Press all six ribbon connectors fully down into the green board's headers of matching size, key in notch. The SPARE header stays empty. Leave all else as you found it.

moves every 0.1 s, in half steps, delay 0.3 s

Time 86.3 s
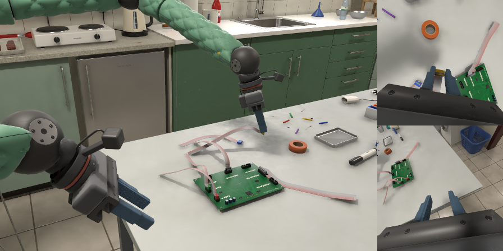C525 R485596355569571517524500403041e363528255 L558616474527595484480489403024e447523558

L473500485515528526500
L473504485516528524500
L476504484516526522500
L476504484516528522500
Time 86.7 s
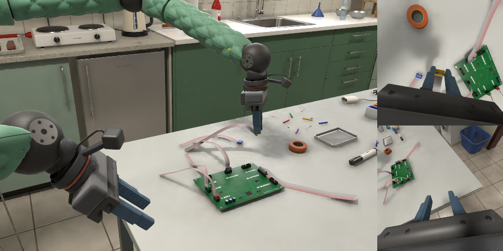C525 R485596355569571517524500403041e363528255 L553616470506599490462493408024e451524549

L476504482518528522500
L476508482518528522500
L479510481521528521500
L481510481521528519500
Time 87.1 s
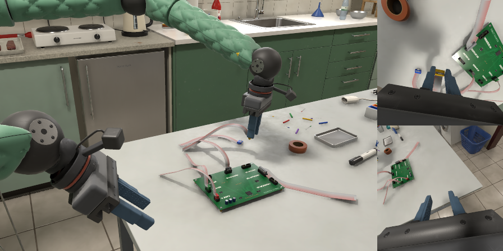C525 R485596355569571517524500403041e363528255 L548617466489599502445496416024e455525538

L481512480522528517500
L483514480522528517500
L485514481522528517500
L488512477522528515500
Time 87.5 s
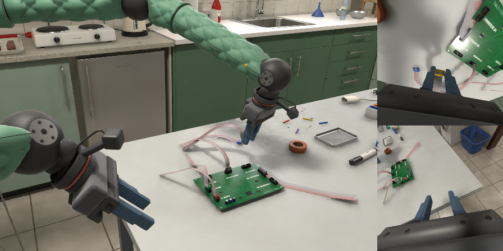C525 R485596355569571517524500403041e363528255 L545619462478596518432498427024e457527527

L491514476523528513500
L494514473523526513500
L499516470522524511500
L504514466513516506500
